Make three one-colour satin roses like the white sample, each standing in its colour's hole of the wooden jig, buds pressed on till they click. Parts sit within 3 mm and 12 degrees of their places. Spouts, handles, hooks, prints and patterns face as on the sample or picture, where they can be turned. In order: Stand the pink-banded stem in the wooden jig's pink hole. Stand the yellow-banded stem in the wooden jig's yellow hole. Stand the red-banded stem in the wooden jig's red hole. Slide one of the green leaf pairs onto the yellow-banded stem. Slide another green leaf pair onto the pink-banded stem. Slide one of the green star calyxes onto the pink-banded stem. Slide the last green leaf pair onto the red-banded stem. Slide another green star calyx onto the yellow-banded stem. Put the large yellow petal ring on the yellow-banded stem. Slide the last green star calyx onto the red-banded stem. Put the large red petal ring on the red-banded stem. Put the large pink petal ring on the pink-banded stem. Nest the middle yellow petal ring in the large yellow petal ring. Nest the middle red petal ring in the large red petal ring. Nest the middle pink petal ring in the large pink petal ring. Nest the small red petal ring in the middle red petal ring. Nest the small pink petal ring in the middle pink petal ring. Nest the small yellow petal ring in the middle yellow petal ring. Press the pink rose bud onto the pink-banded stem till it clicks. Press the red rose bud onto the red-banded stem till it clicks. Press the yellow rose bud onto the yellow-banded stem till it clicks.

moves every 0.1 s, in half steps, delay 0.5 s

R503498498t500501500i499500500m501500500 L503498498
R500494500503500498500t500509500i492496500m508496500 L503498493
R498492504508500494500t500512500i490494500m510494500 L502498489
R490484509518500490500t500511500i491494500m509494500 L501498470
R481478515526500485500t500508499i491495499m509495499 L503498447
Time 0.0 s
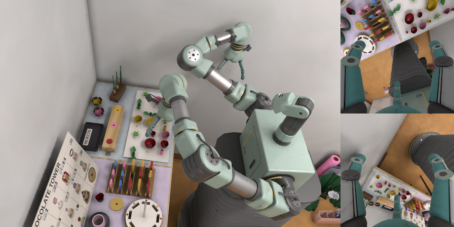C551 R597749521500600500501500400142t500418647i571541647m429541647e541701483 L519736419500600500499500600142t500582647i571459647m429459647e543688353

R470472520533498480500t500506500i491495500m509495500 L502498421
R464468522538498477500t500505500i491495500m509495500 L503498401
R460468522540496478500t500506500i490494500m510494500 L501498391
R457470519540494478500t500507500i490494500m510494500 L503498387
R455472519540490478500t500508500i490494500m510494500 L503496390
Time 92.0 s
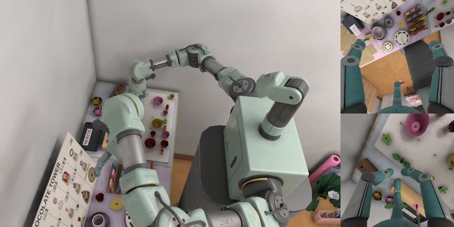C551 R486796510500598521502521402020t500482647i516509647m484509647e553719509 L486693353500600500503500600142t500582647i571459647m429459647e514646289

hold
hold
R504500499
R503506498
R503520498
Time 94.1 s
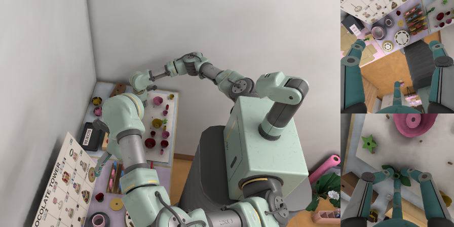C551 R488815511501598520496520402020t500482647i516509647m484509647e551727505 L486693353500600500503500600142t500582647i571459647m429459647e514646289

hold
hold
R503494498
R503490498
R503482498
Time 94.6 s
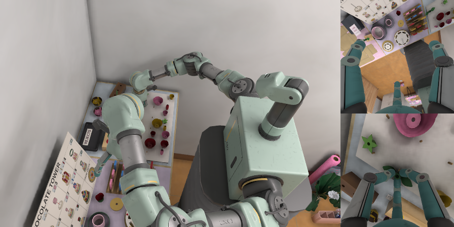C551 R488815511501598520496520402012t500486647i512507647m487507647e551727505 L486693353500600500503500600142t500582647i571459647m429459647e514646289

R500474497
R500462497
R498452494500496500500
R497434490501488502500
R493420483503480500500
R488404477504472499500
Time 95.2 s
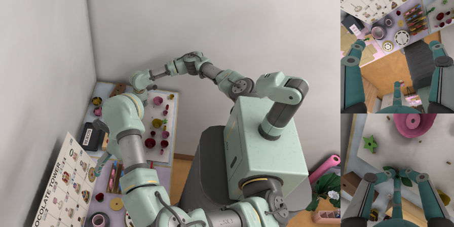C551 R488814511501598520496520402012t500487646i512507647m487507647e552727505 L486693353500600500503500600142t500582647i571459647m429459647e514646289

R483396470506464501500
R477394462506458501500
R474400455507456502500
R465410446507454502500
R462420441507454502500
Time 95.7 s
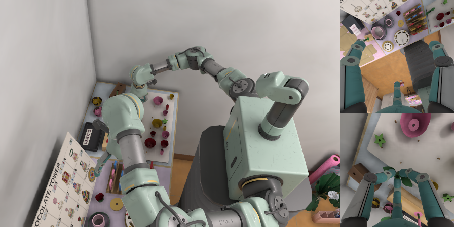C551 R487802510499598521503521402012t500487646i512507647m487507647e554722508 L486693353500600500503500600142t500582647i571459647m429459647e514646289

R456432433507452502500
R453442426505452504500
R448450419506452505500
R444452414505454506500
R440454412505456506500
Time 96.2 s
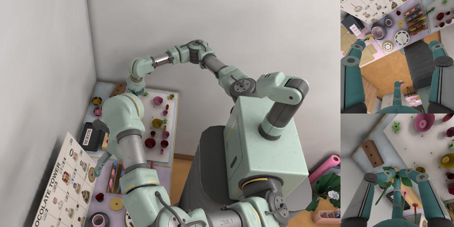C551 R480780501490597524533526409012t500487646i512507647m487507647e553714510 L486693353500600500503500600142t500582647i571459647m429459647e514646289

R440456412504460505500
R445460419502468503500
R454468430502476503500
R467480448501486502500
R480492465501492502500
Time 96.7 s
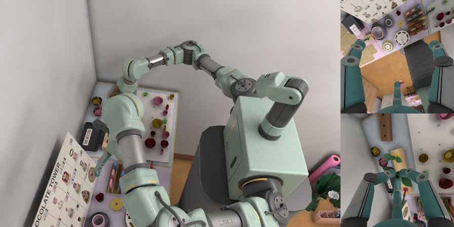C551 R468769484478595523562531428011t500487646i512507647m487507647e544713506 L486693353500600500503500600142t500582647i571459647m429459647e514646289

R491498482
R500502493
hold
hold
hold
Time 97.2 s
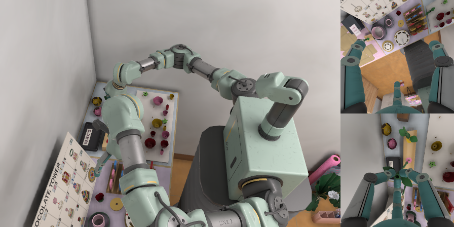C551 R457762469472594519575534443011t500487646i512507647m487507647e533712498 L486693353500600500503500600142t500582647i571459647m429459647e514646289

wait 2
R502500499
R502506499
R502516499
R502526499
R503530500
R502530499
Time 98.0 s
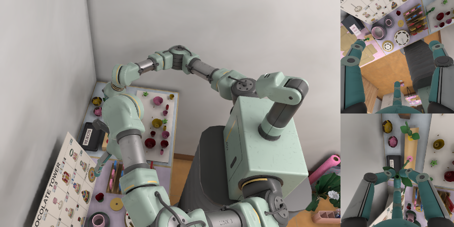C551 R456763468472594519575534444011t500487646i512507647m487507647e531713496 L486693353500600500503500600142t500582647i571459647m429459647e514646289

R502524499
R502520499
R504524499
R504530499
R504536499
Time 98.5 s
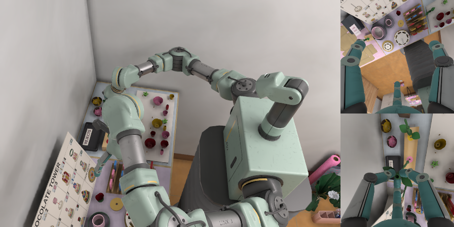C551 R456768468472594519575534444011t500487646i512507647m487507647e532716496 L486693353500600500503500600142t500582647i571459647m429459647e514646289

R504534499
R504526499
R504514499
hold
R503500498i496499499m505497498
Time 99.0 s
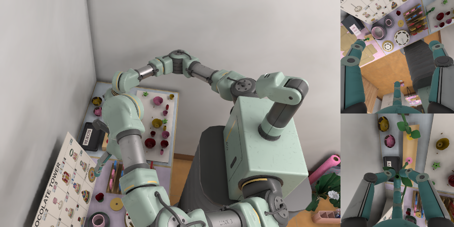C551 R456774468472594519575534444011t500487646i512507647m487507647e532719495 L486693353500600500503500600142t500582647i571459647m429459647e514646289

hold
hold
R503498498
R504500499
R504504499
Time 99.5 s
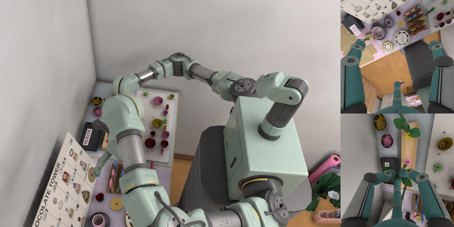C551 R457780469472594519575534444011t500487646i512507647m487507647e533722495 L486693353500600500503500600142t500582647i571459647m429459647e514646289

R504506499
R504508499
R503512498
R504520499i496497498m504497498
R504528499
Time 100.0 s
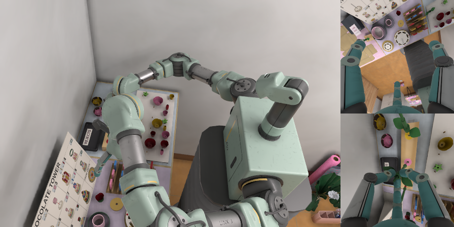C551 R457780468472594519575534444012t500487646i512507647m488507647e533722495 L486693353500600500503500600142t500582647i571459647m429459647e514646289

R506538501
R504542499
R504542499
R504538499
R503526500
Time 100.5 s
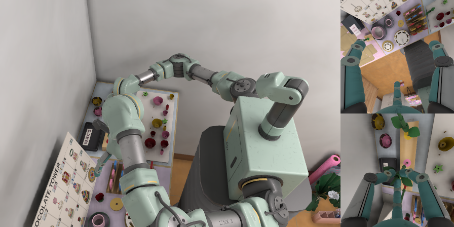C551 R457783469472594519575534444011t500487646i512507647m488507647e534723495 L486693353500600500503500600142t500582647i571459647m429459647e514646289

R503516500
hold
R503500498
hold
hold
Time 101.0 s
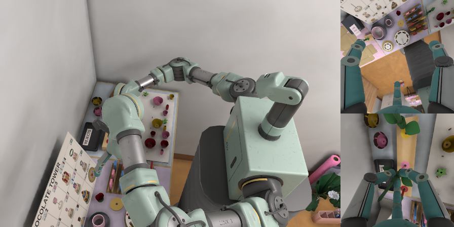C551 R457792469472594519575534444012t500487647i512507647m487507647e535728493 L486693353500600500503500600142t500582647i571459647m429459647e514646289

hold
hold
hold
R503498500
hold
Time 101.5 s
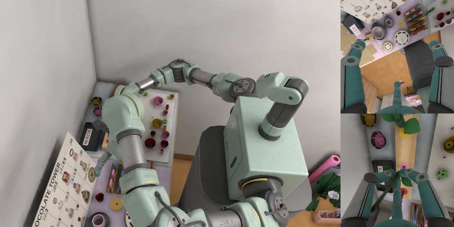C551 R458795469472594519575534444012t500486647i512507647m487507647e535729493 L486693353500600500503500600142t500582647i571459647m429459647e514646289

hold
hold
Rt500502499i497499498m503498498
Rt500501500i499500500m501499500
Rt500499500i501500500m499500500
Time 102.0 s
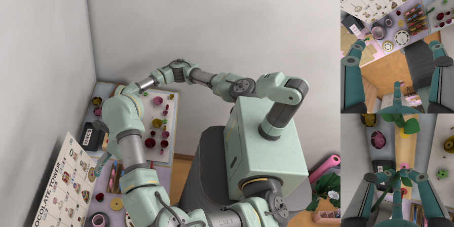C551 R458795469472594519575534444012t500486647i512507647m487507647e535729493 L486693353500600500503500600142t500582647i571459647m429459647e514646289

Rt500498500i502501500m498501500
Rt500497500i503502500m497502500
Rt500497500i503502500
hold
Ri502501500
